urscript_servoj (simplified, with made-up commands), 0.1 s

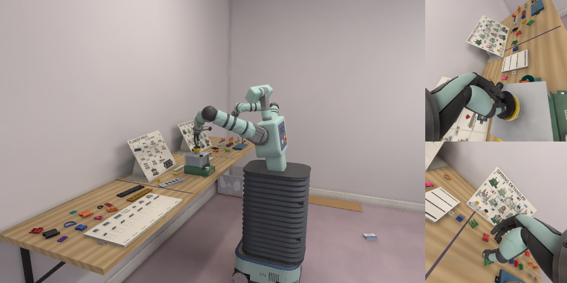R joints 38 108 -16 121 104 -77 76, 469 -383 251, 0 1 -100, 98 -20 0, 34, tips 12 16 104, 21 63 106, 6 63 105. L joints 121 65 -107 108 110 -41 32, 533 96 204, -2 1 -100, -69 72 2, 8, tips 12 -27 104, 20 -46 105, 5 -49 106. Torso joints 192. Base. Camera -332 1917 687, 37 -90 -22, -92 -38 1
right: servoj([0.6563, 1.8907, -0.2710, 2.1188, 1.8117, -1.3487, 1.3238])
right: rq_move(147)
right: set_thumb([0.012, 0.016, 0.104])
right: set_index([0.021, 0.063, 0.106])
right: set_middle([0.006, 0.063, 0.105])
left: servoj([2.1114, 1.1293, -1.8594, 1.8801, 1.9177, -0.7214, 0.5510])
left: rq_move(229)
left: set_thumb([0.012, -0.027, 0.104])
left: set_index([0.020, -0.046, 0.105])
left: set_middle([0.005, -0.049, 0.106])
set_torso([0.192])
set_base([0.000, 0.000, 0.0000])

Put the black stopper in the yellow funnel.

right: set_thumb([0.013, 0.016, 0.104])
right: set_index([0.020, 0.063, 0.106])
left: servoj([2.1026, 1.1265, -1.8633, 1.8814, 1.9002, -0.7103, 0.5566])
left: rq_move(255)
left: set_thumb([0.012, -0.035, 0.102])
left: set_index([0.019, -0.043, 0.104])
left: set_middle([0.005, -0.043, 0.103])
set_base([0.000, 0.000, -0.0001])
